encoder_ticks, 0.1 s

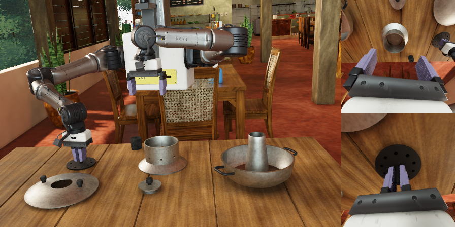R joints 82 35 -100 94 82 -76 59, 542 -168 32, 0 0 -100, 3 -100 0, 12. L joints 103 30 -90 88 101 -97 58, 565 136 293, 0 0 -100, 0 -100 0, 94. Torso joints 285. Base. Camera 1611 530 526, -92 -28 -27, -27 96 -7
2979,2449,906,3115,2983,1189,2714,12,3222,2390,1025,3048,3199,944,2713,94,285,0,0,2048

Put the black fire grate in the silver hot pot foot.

3006,2446,919,3132,3004,1162,2727,0,3219,2430,1026,3054,3193,938,2680,80,286,0,0,2048
